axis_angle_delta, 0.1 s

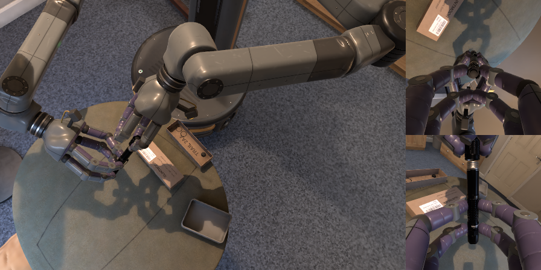R 647 293 101, -31 88 -37, 74 46 48, 11, tips 22 -15 175, 22 15 175, -22 16 175, -22 -18 175. L 590 295 195, 59 -14 -79, 70 57 42, 16, tips 22 17 176, 22 -18 176, -22 -9 172, -22 8 172. Camera 731 563 894, -35 -19 -92, -67 74 10

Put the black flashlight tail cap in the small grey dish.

right position: 0.0 0.0 0.0; gripper: 0.0; thumb: 0.0 2.5 -1.2; index: 0.1 -3.5 -1.9; middle: 0.1 -3.8 -2.2; ring: 0.1 3.5 -1.8
left position: -1.1 0.9 0.9; rotation: 0.78 0.10 -0.62 1.4; gripper: 0.1; thumb: 0.0 -0.9 -0.3; index: 0.0 1.2 -0.4; middle: 0.0 0.3 -0.1; ring: 0.0 -0.2 -0.1
